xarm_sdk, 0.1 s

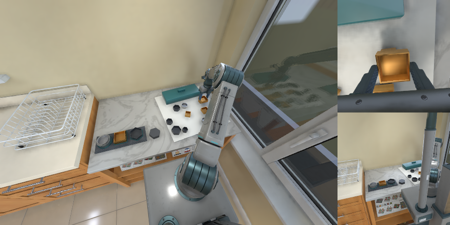R 604 -347 71, 0 0 -100, 6 -100 0, 60. Base. Head -15 51. Camera -3 130 735, 61 -17 -77, -26 -96 0
arm.set_servo_cartesian([604.5, -347.0, 71.3, 179.9, -0.1, 3.5])
arm.set_gripper_position(462)
base.move(0.0, 0.0, 0.0)
head.move(-15.3, 50.6)

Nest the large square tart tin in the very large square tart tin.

arm.set_servo_cartesian([604.5, -347.0, 76.7, 179.9, -0.1, 3.5])
arm.set_gripper_position(431)
head.move(-15.2, 50.5)
